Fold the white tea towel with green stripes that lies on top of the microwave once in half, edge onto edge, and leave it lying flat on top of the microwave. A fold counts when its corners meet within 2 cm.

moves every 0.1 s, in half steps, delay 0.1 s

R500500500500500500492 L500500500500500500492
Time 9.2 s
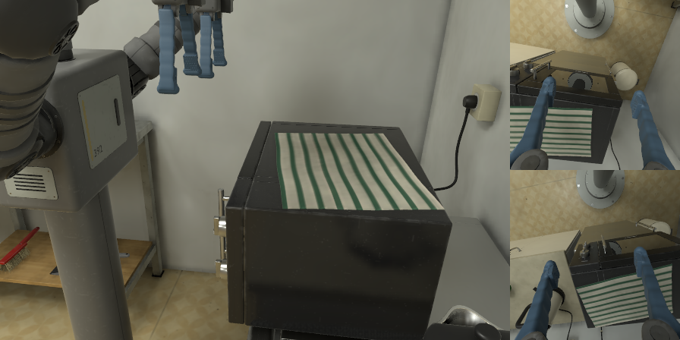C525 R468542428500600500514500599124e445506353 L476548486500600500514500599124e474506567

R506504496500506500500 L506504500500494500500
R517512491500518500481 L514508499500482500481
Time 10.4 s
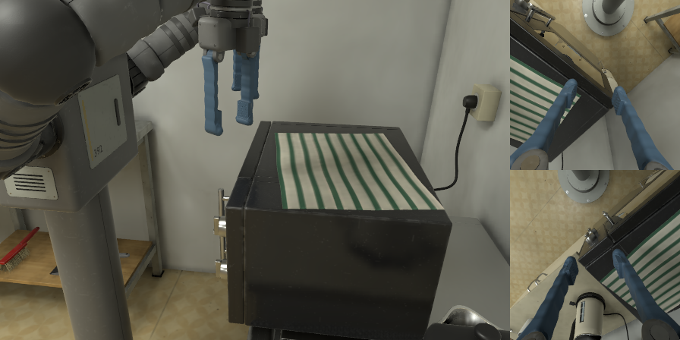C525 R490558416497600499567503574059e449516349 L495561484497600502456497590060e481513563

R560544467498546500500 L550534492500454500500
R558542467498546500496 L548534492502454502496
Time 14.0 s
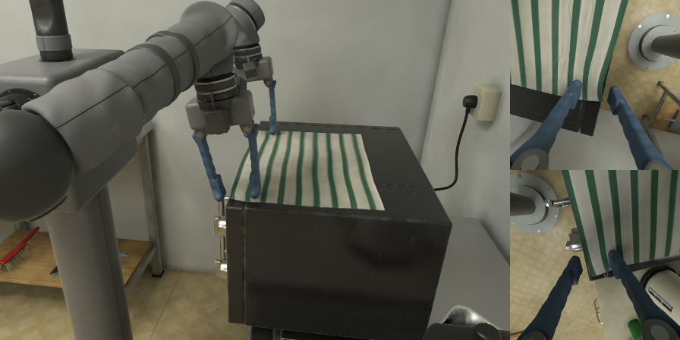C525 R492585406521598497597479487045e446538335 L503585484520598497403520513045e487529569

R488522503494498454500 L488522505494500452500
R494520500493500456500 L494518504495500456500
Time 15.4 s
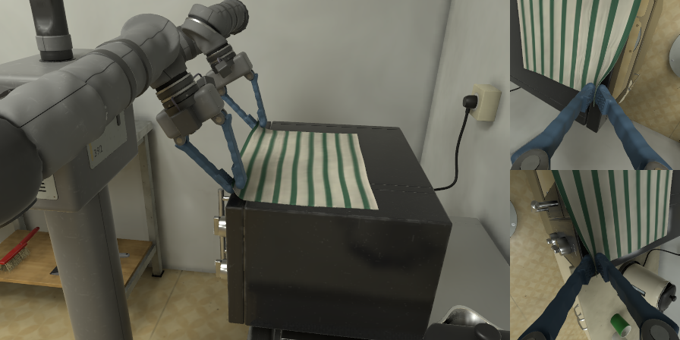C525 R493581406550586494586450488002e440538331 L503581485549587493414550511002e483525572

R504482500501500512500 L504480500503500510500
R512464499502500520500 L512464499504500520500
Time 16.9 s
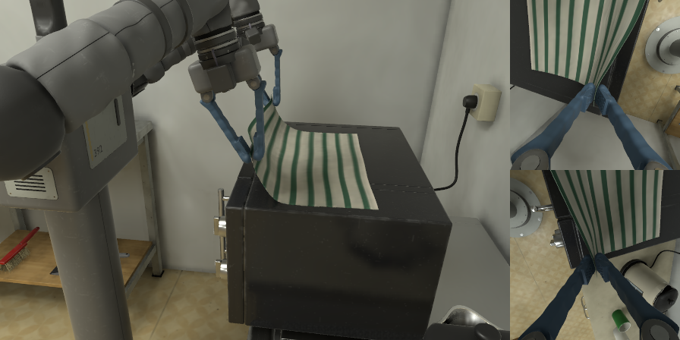C525 R500567406530595496594470487002e444529337 L510567484530595496405530513002e482520569

R565464491504500526500 L564464493504498524500
R591460489505500534500 L591458489504500532500
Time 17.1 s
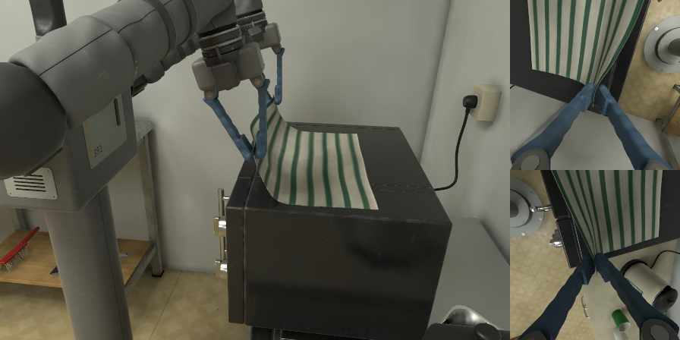C525 R501566405527596496595472487002e445528338 L512566484527596496405527513002e482519567

R613468485505500536500 L612468489505500534500
R623482483505500534500 L621482489505500534500
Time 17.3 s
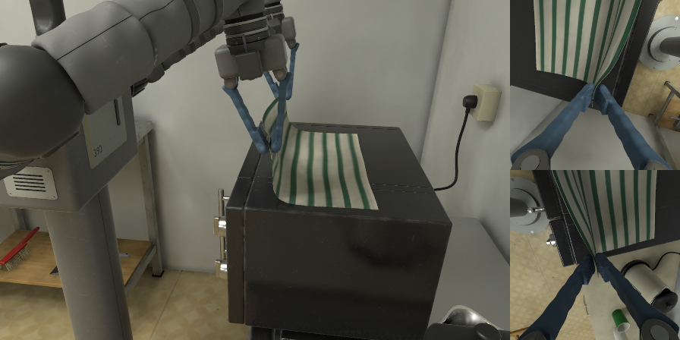C525 R508562404518598498598482487002e449525343 L519562483518598498403518513002e484517563

R625508480502500526500 L624506490504498526500
R621530481502498520500 L620530491504500520500
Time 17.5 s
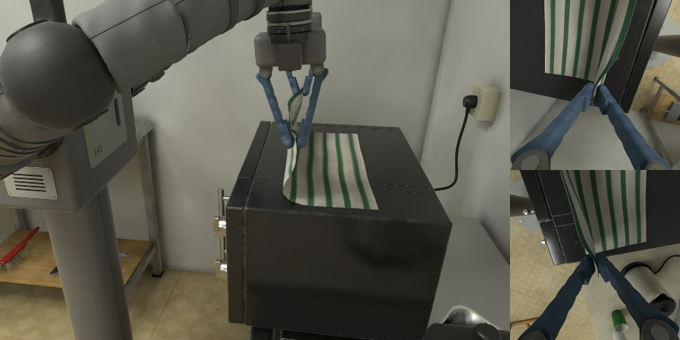C525 R518560403507600499599493487002e455521350 L529560482507600499401507513002e486515554

R605554484501498514500 L606554494503500514500
R591570485501500512500 L590572495503500512500
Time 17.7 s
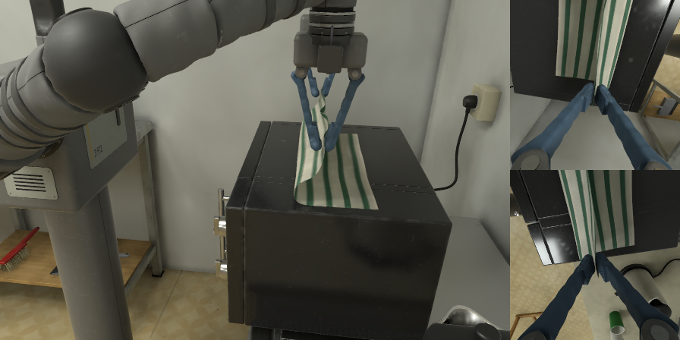C525 R528562401499600500599501487002e461520359 L539561481500600500401500513002e489515545

R567580489501500510500 L566578497501500510500
R546578492501500508500e541550533 L546578498501500508500
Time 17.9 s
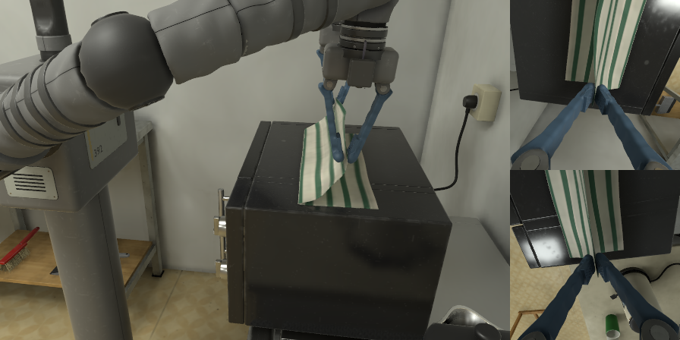C525 R536567400495600501599505488002e466522365 L547567481495600501401495513002e492518538

R526568496500500506500 L526568498500500506500
R512554497500500504500 L514554499502500506500
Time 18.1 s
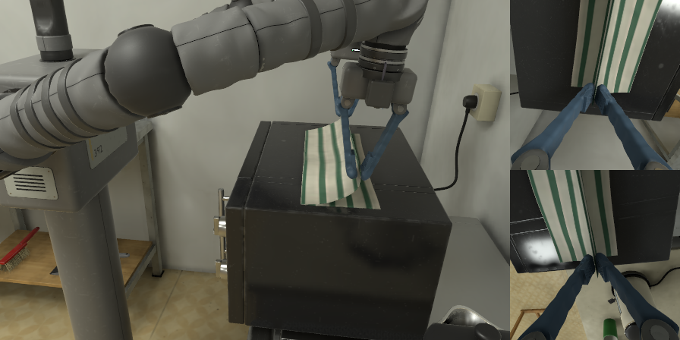C525 R541574400492600501599508487002e470526369 L551573480492600501401492513002e494522534

R506536498500500504500 L506534500
hold
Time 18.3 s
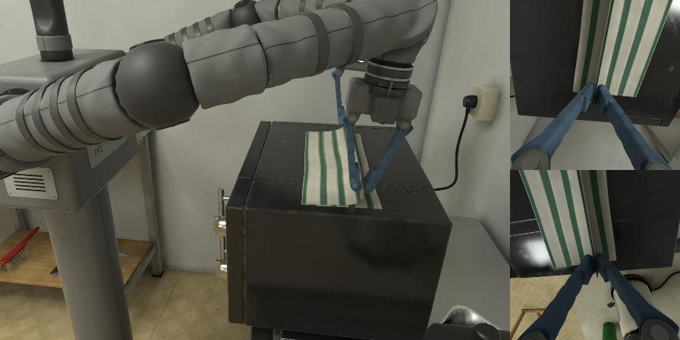C525 R543578399490600502599510487002e472529369 L553579480491600501401491513002e496525533

R500506500 L500506502
hold
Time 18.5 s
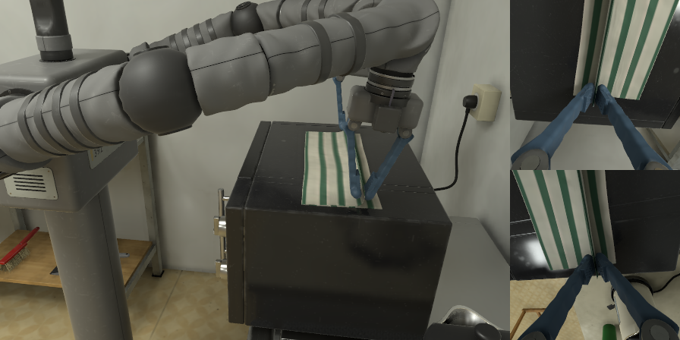C525 R543581399489599502599511487002e473530370 L553580480490599502401490513002e496526532

hold
hold
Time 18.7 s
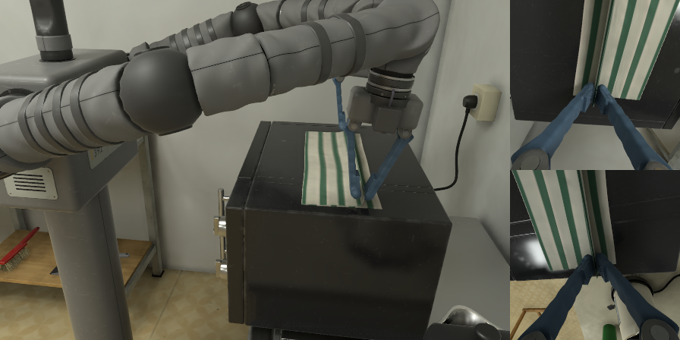C525 R543581399489599502599511488002e473530370 L553581480490599502401490513002e496526533

R500498500500500500540 L500500500500500500540
R500498500500500500540 L500498500500500500540
R500496500500500500540 L500496500500500500540
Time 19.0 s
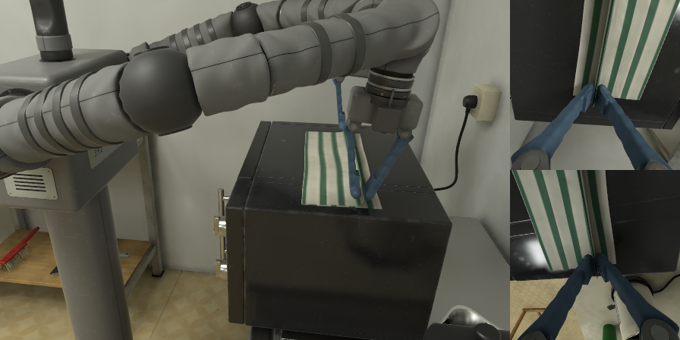C525 R543581399489599502599511487002e473530370 L553581480490599502401490513002e496526533

R500494500500500500540 L500492500500500500540
R500486500500500500540 L500486500500500500540
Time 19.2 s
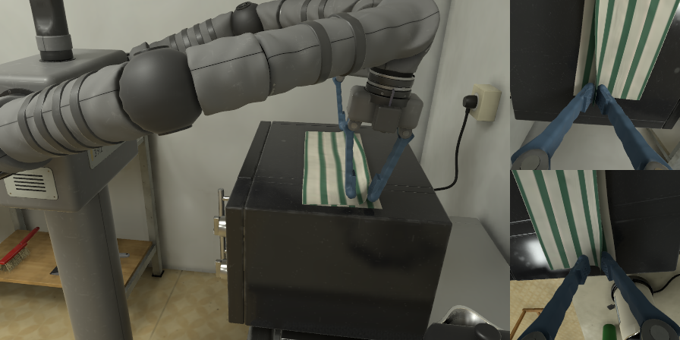C525 R543580399489599502599511487031e472530370 L553580480490599502401490513007e496526533

R500474500500500500529 L498474500500500500540
R496450500 L496450500500500500529
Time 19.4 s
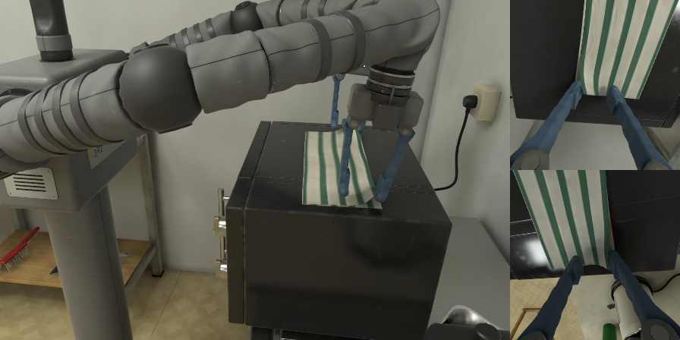C525 R543579399490599502599511487042e472530370 L553579480490599502401490513048e496526532

R490426503 L490426501
R472406504 L474404502
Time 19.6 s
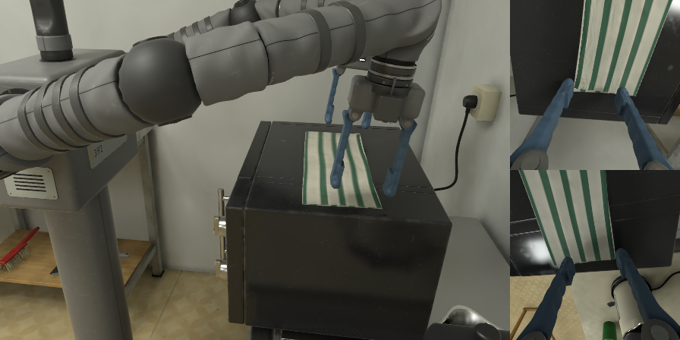C525 R543575399489599502599511487070e472528371 L553575480490599502401490513070e495524531

R454396508 L454396506
R431400509 L431400509e467442535
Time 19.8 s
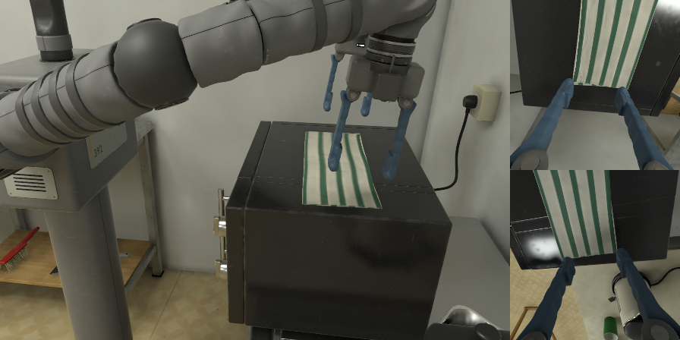C525 R540567400490599502599511487070e471523373 L551567480490599502401490513070e494520530

R417412510 L417412512
R417434510 L417434512
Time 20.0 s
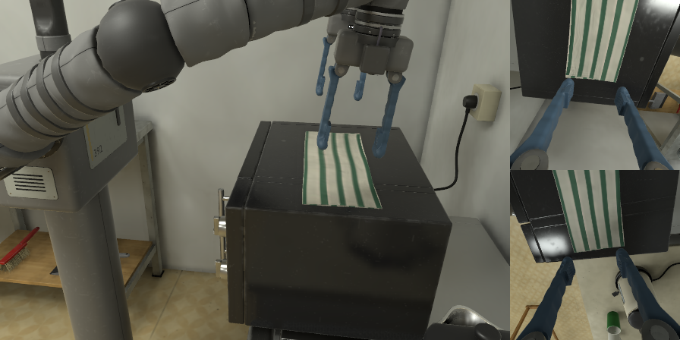C525 R535559400490599502599510487070e467518372 L545558481490600502401490513070e491514532

R427454510 L427454510
R452476506 L452476506
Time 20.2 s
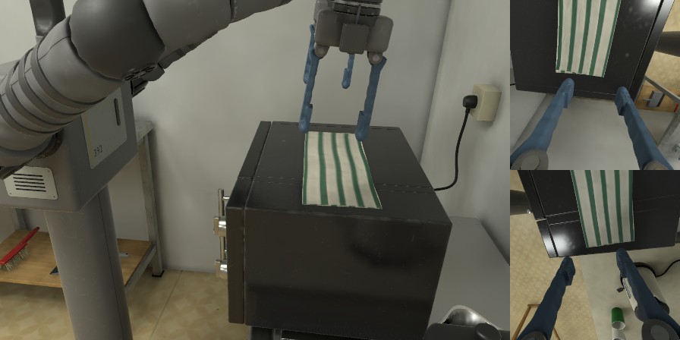C525 R528553401490600501599510487070e463514368 L538553482491600502401491513070e488510537

R476490504 L476490504
hold
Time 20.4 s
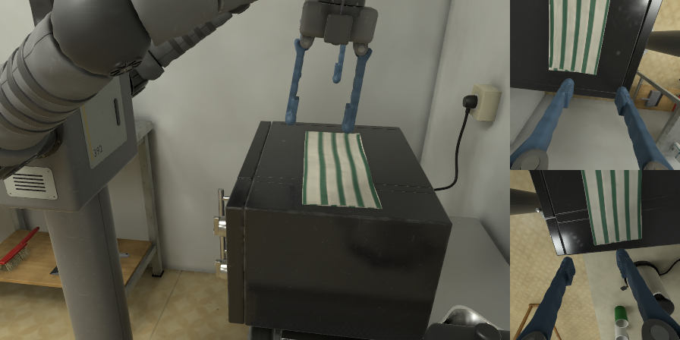C525 R523551402490600501599510487070e460512365 L534551483491600502401491513070e486509541

hold
hold
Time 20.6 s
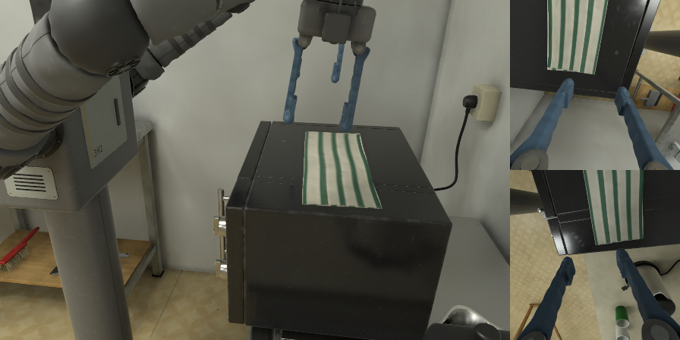C525 R523551402490599502599510487070e459512364 L533551483490600502401490513070e486508541

hold
hold
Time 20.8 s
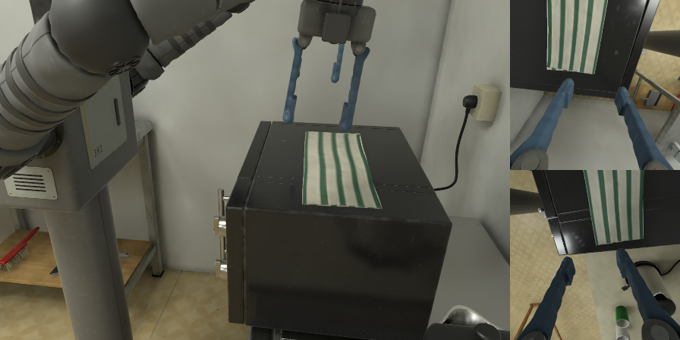C525 R523551402490599502599511487070e459512364 L533551483490599502401490513070e486508541

hold
hold
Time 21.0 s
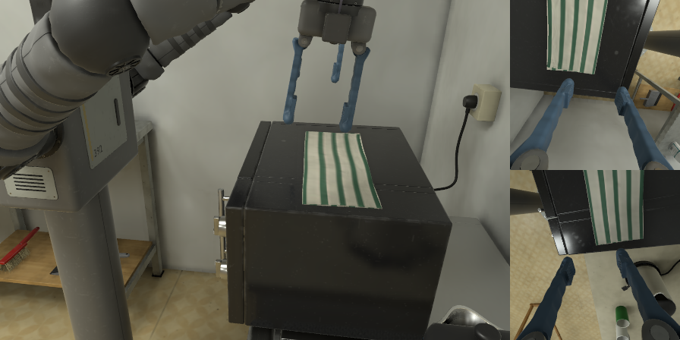C525 R523551402490599502599511487070e459512364 L533551483490599502401490513070e486508541

hold
hold
